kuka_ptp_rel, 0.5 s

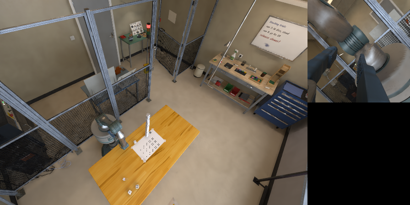R joints -2 46 127 0 108 61, 195 3 438, -98 -4 19, -18 48 -86, 57. Torso joints 381. Base. Camera 959 -202 1926, -38 48 -79, 72 69 8

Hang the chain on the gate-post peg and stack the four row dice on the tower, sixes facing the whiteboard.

PTP_REL {A1 1.11, A2 5.58, A3 -0.11, A4 16.88, A5 -3.59, A6 15.41}
